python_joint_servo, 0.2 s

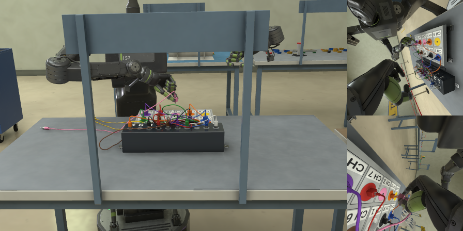R joints 76 22 -99 128 -128 30 138, 265 143 125, 46 61 -64, -79 61 0, 3, tips 20 34 124, 16 59 126, 7 45 63, -10 43 56, -22 42 51. L joints 37 94 -37 94 160 -81 -157, 398 371 271, 67 -56 -49, 64 77 0, 13, tips 18 -27 106, 17 -67 108, 6 -43 74, -10 -40 66, -22 -39 59. Torso joints 453. Base. Camera 1745 -128 530, -94 17 -31, 18 98 -2
right.servo_j([1.321, 0.379, -1.727, 2.230, -2.230, 0.517, 2.417])
right.gripper.move(0.003)
right.move_thumb(0.020, 0.034, 0.124)
right.move_index(0.016, 0.059, 0.126)
right.move_middle(0.007, 0.045, 0.063)
right.move_ring(-0.010, 0.043, 0.056)
right.move_little(-0.022, 0.042, 0.051)
left.servo_j([0.647, 1.647, -0.643, 1.633, 2.787, -1.408, -2.743])
left.gripper.move(0.013)
left.move_thumb(0.018, -0.027, 0.106)
left.move_index(0.017, -0.067, 0.108)
left.move_middle(0.006, -0.043, 0.074)
left.move_ring(-0.010, -0.040, 0.066)
left.move_little(-0.022, -0.039, 0.059)
torso.move(0.453)
base.move(0.000, 0.000, 0.000)

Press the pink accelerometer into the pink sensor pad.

right.servo_j([1.324, 0.386, -1.730, 2.232, -2.224, 0.513, 2.412])
right.gripper.move(0.000)
right.move_thumb(0.019, 0.044, 0.121)
right.move_index(0.018, 0.048, 0.122)
right.move_ring(-0.010, 0.043, 0.055)
left.move_middle(0.006, -0.044, 0.073)
left.move_little(-0.021, -0.039, 0.059)
